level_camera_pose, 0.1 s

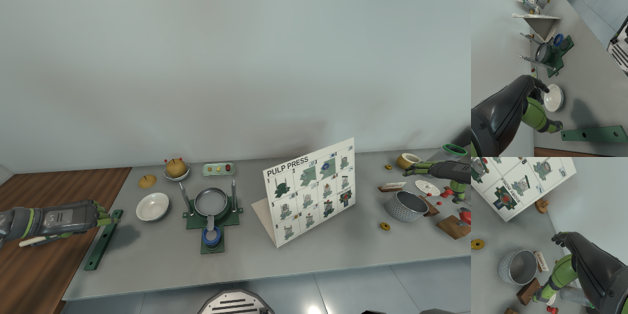R 678 450 334, 28 95 16, -50 0 86, 96, tips 15 -20 119, 21 114 119, 4 114 121, -12 114 117, -28 112 97. L -401 464 202, -11 94 32, -94 0 -34, 49, tips 15 -3 124, 15 -90 125, 6 -43 74, -10 -40 66, -22 -39 59. Base. Camera 627, 0 68 73, 100 0 0
R670613333528595516450500586096t500500500i500500500m500500500r500500500l500500500 L400616300489594532406500466049t500500500i500500500m500500500r500500500l500500500 B500500500

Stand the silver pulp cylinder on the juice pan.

R671622334528594517451500587096i500499500l500501500
